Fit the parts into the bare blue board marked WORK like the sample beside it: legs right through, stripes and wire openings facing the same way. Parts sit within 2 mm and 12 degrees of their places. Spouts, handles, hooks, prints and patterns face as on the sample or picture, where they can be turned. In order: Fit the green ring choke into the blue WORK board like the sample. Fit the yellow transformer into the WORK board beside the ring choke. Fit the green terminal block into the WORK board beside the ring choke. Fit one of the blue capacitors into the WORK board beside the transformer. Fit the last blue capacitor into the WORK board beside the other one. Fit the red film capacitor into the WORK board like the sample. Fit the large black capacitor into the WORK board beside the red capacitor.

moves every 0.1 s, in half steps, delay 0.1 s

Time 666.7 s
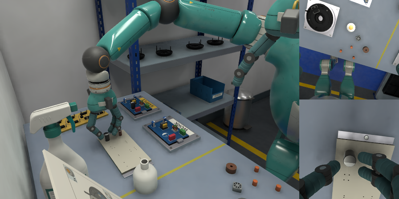C527 R465603396501600501574499567024t500479646i512520647m488520647e514518444 L556543338500600500427500568126t500575645i512426647m488426647e618499298

R500508500
hold
hold
Rt500505500i500495500m500495500
Rt500506500i500494500m500494500
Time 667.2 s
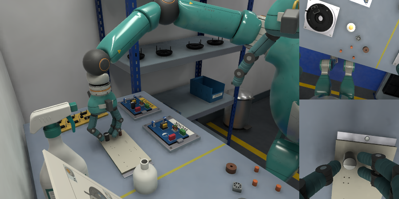C527 R465604396500600500574499567022t500480646i512519647m488519647e514518444 L556543338500600500427500568126t500575645i512426647m488426647e618499298

Rt500506500i500494500m500494500
Rt500506499i500494499m500494499
Rt500501499i500499499m500494499
Rm500494500
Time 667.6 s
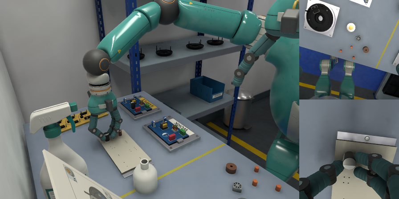C527 R465604396500600500574499567011t500485646i512515648m488512647e514518444 L556543338500600500427500568126t500575645i512426647m488426647e618499298

Rm500495500
Rm500495500
Rt500503499i500497499m500499499
Rt500505498i500495498m500499498
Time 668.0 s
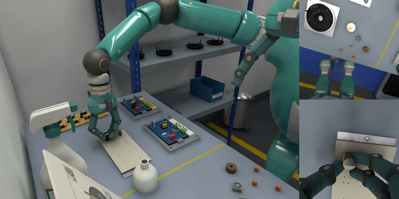C527 R465604396500600500574499567009t500485646i512516647m488507647e514518444 L556543338500600500427500568126t500575645i512426647m488426647e618499298

Rm500500499
R500496500
R500492500t500504499
R500486500
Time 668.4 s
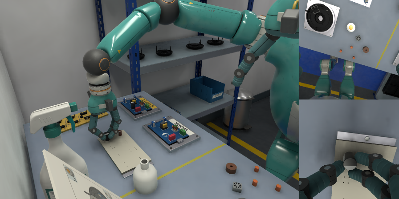C527 R465604396501600500574499567007t500486645i512515647m488506645e514518444 L556543338500600500427500568126t500575645i512426647m488426647e618499298

R500482500m500499500
R500480500
R500482500
R500488500
